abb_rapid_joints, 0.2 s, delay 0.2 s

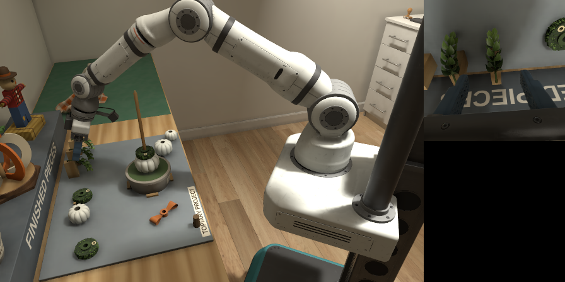R joints -13 53 73 16 35 -38, 769 197 108, 28 22 -93, -63 78 0, 66. Torso joints 489. Base. Camera 41 760 668, 35 -76 -55, -91 -41 -2
MoveAbsJ [-12.8,53.4,73.4,15.8,35.1,-37.7], vmax, fine, tool0;
g_MoveTo 66.5;
Set_torso [489.2];
Set_base [0.0,0.0,0.0];

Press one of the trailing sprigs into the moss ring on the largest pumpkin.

MoveAbsJ [-12.9,56.2,73.7,17.1,32.0,-39.1], vmax, fine, tool0;
g_MoveTo 29.5;
